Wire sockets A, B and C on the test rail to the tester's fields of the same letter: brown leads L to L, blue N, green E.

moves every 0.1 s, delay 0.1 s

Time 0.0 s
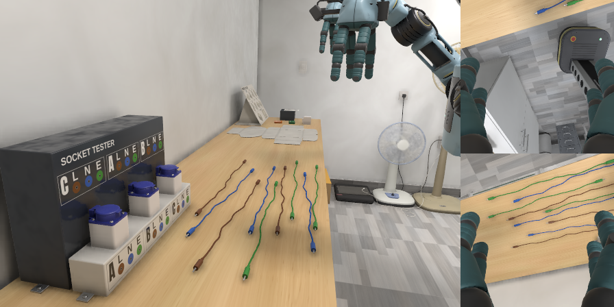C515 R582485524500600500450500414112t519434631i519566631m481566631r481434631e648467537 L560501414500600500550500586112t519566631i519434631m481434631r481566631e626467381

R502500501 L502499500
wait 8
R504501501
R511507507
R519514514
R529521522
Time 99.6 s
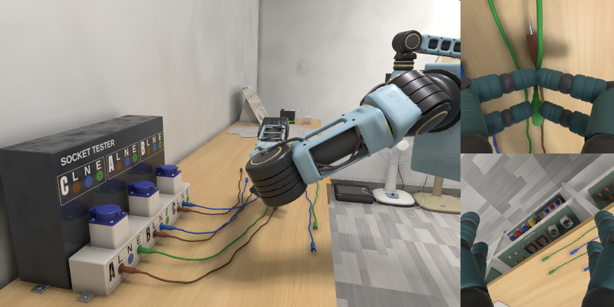C515 R641534529500600500419500441112t519434631i519566631m481566631r481434631e717490524 L531594473501600500583499444000t519505608i519493608m481489607r481510607e523546397

L457493502500541501500
L458493502500542501500
L458493502500542501500
L458494502500542501500
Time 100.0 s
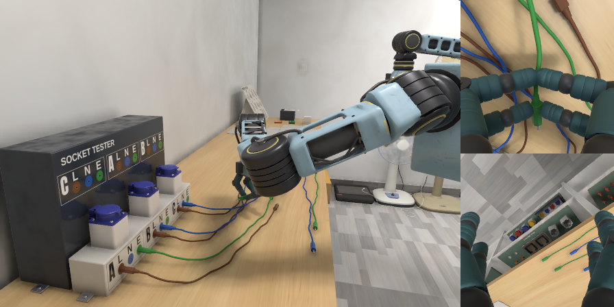C515 R641534528500600500419500441112t519434631i519566631m481566631r481434631e717490524 L515592474501600500545499411000t519505608i519493608m481489607r481510607e521542398

L456496502500541501500
L454500502500541502500
L458509503501537502500
L463517503501531502500
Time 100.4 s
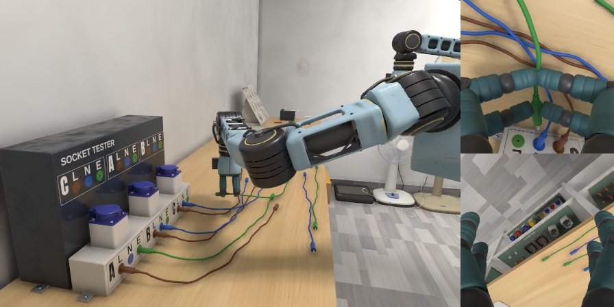C515 R641534528500600500419500441112t519434631i519566631m481566631r481434631e717490524 L499591475500600499497499400000t519505608i519493608m481489607r481510607e520539401

L472519503500521501500
L480516503500511501500
L489509502
L495504501
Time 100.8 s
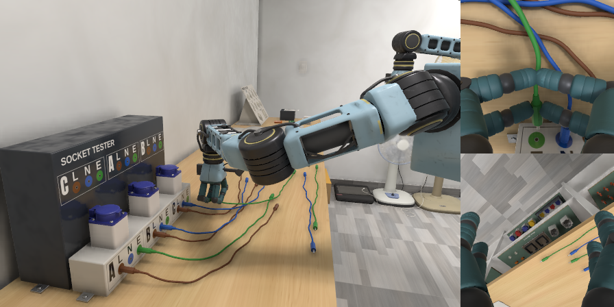C515 R641534529500600500419500441112t519434631i519566631m481566631r481434631e717490524 L489597477500600500474500404000t519505608i519493608m481489607r481510607e520539406

hold
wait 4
L501499499
hold
hold
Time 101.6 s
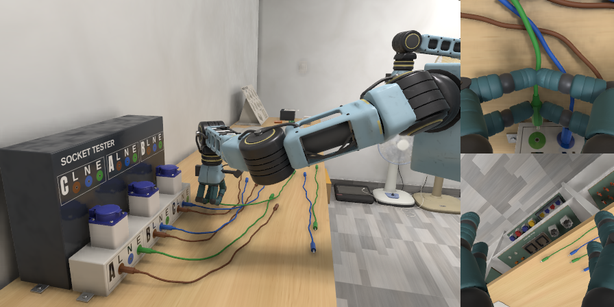C515 R641534528500600500419500441112t519434631i519566631m481566631r481434631e717490524 L489598477499600500473500404000t519505608i519493608m481489607r481510607e520539407

L497499501500501499500
L493498502500502498500
L490498503
L489498503
L490499502500501500500
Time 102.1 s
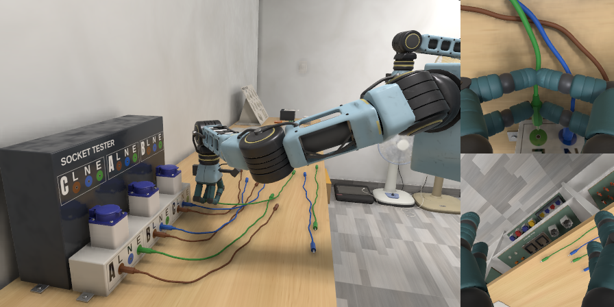C515 R641534528500600500419500441112t519434631i519566631m481566631r481434631e717490524 L487597478501600500472500404000t519505608i519493608m481489607r481510607e520539409

L493499501
L495499500
L495499500
L495499501
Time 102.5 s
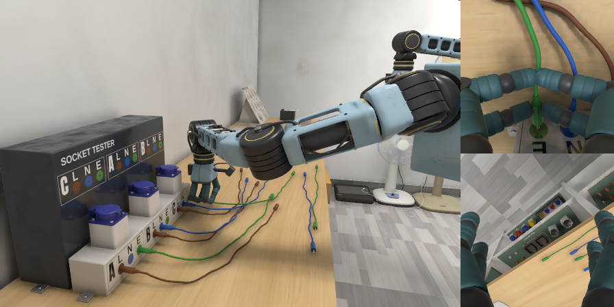C515 R641534528500600500419500441112t519434631i519566631m481566631r481434631e717490524 L483597478501600500471500404000t519505608i519493608m481489607r481510607e521538412

L496499501
hold
hold
hold
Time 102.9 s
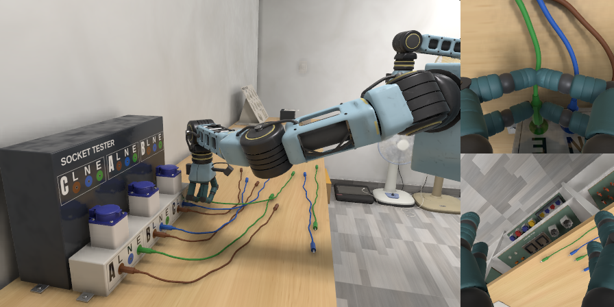C515 R641534528500600500419500441112t519434631i519566631m481566631r481434631e717490524 L482597479501600500471500404000t519505608i519493608m481489607r481510607e521538413

Lt500490492i500515487m500514489r500486489
Lt500486487i500521479m500519482r500481482
L498501500i500521478m500520481r500480481
L497501500
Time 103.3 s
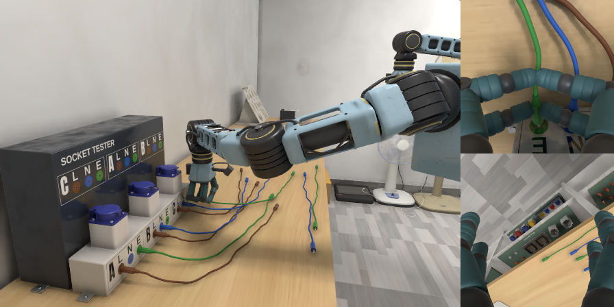C515 R641534528500600500419500441112t519434631i519566631m481566631r481434631e717490524 L482597479501600500471500404000t519505608i519494608m481490607r481510607e521538413

L495501500t500486487
L493501501
L493501501
L493501501
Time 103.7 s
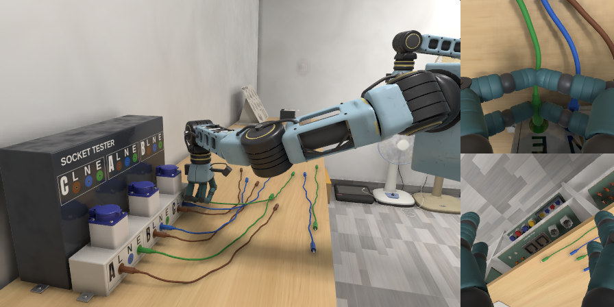C515 R641534528500600500419500441112t519434631i519566631m481566631r481434631e717490524 L481598479501600500471500404000t519504608i519494608m481490607r481510607e521538414

L492501501
L491501501
L490501501
hold
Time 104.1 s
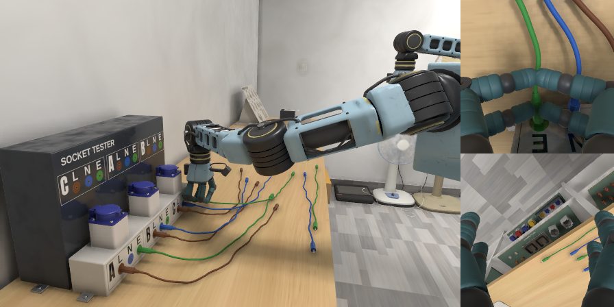C515 R642534528500600500419500441112t519434631i519566631m481566631r481434631e716490524 L480597479500600500471500404000t519504608i519494608m481491607r481509607e521538416

Li500521477
hold
L498501500
L502501499
L504501498
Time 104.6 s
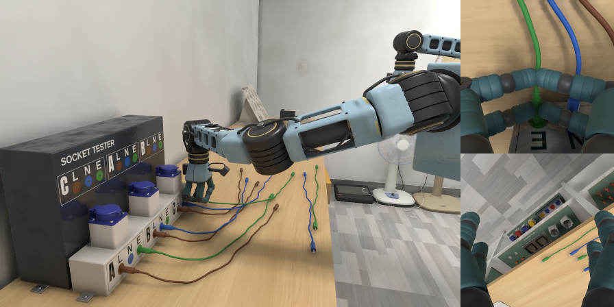C515 R642534528500600500419500441112t519434631i519566631m481566631r481434631e716490524 L479597479500600500471500404000t519504608i519494608m481491607r481509607e521538416

L505500498
L503501499
L500501499
hold
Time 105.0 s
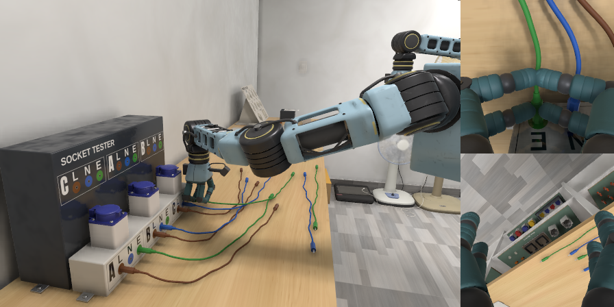C515 R641534529500600500419500441112t519434631i519566631m481566631r481434631e716490524 L480597479501600500471500404000t519504608i519494608m481491607r481509607e521538415

hold
L500501500
hold
hold
Li500521478
